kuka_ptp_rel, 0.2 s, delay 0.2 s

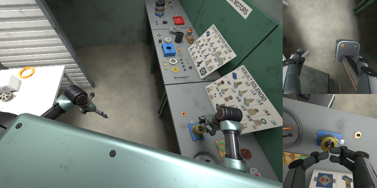R joints -5 16 103 17 -96 -30, 394 -313 932, 2 1 -100, 83 55 3, 1, tips 0 -11 130, 12 8 131, -12 7 131. L joints -27 44 123 38 -88 113, 292 358 980, 0 0 -100, 0 -100 0, 126, tips 0 75 145, 12 -74 147, -12 -74 147. Torso joints 915. Base. Camera 116 16 1660, 49 12 -86, 25 -97 0

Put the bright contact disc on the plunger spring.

R: PTP_REL {A1 -0.13, A2 0.10, A3 0.00, A4 0.11, A5 0.15, A6 0.02}
R: GRIP(0.0)
R: SET_middle({middle_x 0.0, middle_y -1.5, middle_z -0.5})
L: PTP_REL {A1 -0.05, A2 -0.01, A3 0.10, A4 -0.05, A5 -0.02, A6 0.06}
